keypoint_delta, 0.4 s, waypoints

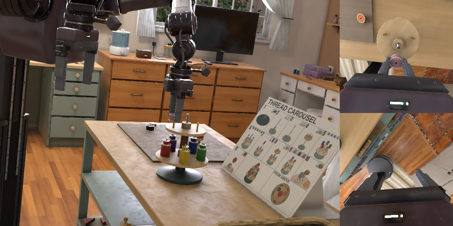R -193 203 1107, 0 100 0, -33 0 -94, 110. L 59 340 1491, -1 100 0, 38 0 -92, 33. Base. Camera 542, 3 22 98, 99 -13 0

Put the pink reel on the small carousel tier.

R500500500500500500500501500 L500523500504499489495499511 B500500500
